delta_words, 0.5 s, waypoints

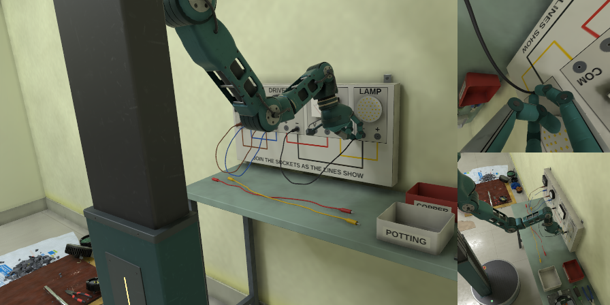R 375 316 1210, 61 70 37, 37 -66 65, 17, tips 0 29 105, 9 5 154, -9 5 154. Base. Camera 1357, -2 26 96, 100 9 0

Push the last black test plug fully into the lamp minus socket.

R right 5 away 2 tipaway 10 tipleft 11 open 1t500500500i480489487m519489487 B500500500
